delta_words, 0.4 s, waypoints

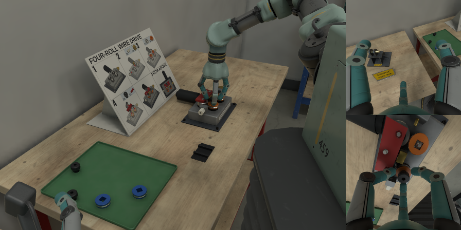R 151 535 1013, 0 100 1, 84 0 -54, 39, tips 0 -28 146, 24 14 147, -24 13 147. L -175 319 209, -67 47 58, 46 -35 82, 142, tips 0 82 147, 71 -41 147, -71 -41 147. Base. Camera 624, 0 51 86, 100 0 0

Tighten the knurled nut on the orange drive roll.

R right 0 cw 14 close 14t500507500i492495500m507497500 L right 0 tipaway 0 B500500500
